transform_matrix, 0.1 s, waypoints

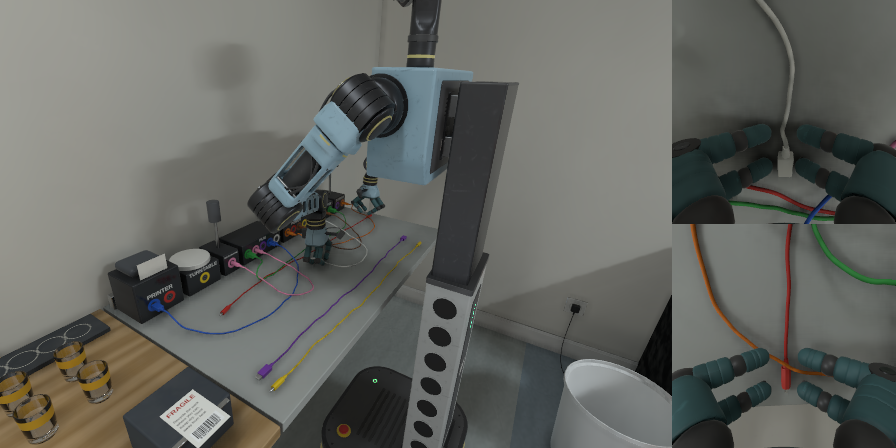R 358 -415 21, 0 7 -100, 100 -6 0, 24, tips 19 -20 110, 19 20 109, -19 20 109, -19 -20 109. L 319 4 -6, -7 -2 -100, -26 97 0, 21, tips 19 19 109, 19 -19 109, -19 -19 109, -19 19 109. Base. Camera -232 823 566, 47 -79 -40, -85 -52 2
right matrix: 0.059 0.998 0.003 0.358 0.996 -0.059 0.074 -0.415 0.074 -0.001 -0.997 0.021; gripper: 0.024; thumb: 0.019 -0.020 0.110; index: 0.019 0.020 0.109; middle: -0.019 0.020 0.109; ring: -0.019 -0.020 0.109
left matrix: -0.963 -0.261 -0.069 0.319 -0.261 0.965 -0.018 0.004 0.071 0.000 -0.997 -0.006; gripper: 0.021; thumb: 0.019 0.019 0.109; index: 0.019 -0.019 0.109; middle: -0.019 -0.019 0.109; ring: -0.019 0.019 0.109
base: 0.000 0.000 0.000

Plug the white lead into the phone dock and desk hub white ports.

right matrix: 0.047 0.999 0.003 0.357 0.996 -0.048 0.073 -0.415 0.073 0.000 -0.997 0.021; thumb: 0.019 -0.021 0.109
left matrix: -0.963 -0.261 -0.069 0.319 -0.261 0.965 -0.018 0.003 0.071 0.000 -0.997 -0.004
